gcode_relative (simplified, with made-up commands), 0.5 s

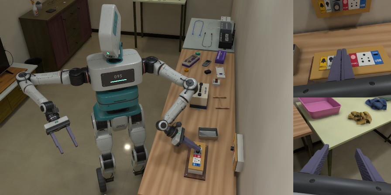R 475 -348 235, 79 29 -54, 35 -94 0, 70. L 556 368 89, 43 73 -53, 87 -49 3, 0. Base. Camera 1629 -242 1339, -78 22 -59, 28 96 -2

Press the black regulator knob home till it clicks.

T2 G91 G1 X12.6 Y27.2 Z63.5 A-0.1 B-0.4 C0.0 S40.0
